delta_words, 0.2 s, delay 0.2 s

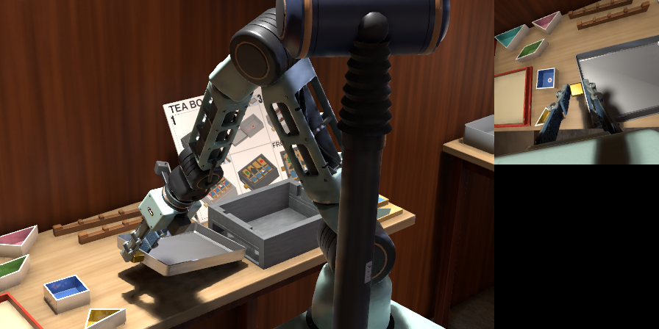R -212 833 1453, -48 81 33, 70 13 70, 32. Base. Camera 943, 0 40 91, 100 -1 0

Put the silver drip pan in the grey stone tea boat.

R right 5 down 15 away 4 tipaway 0 close 32
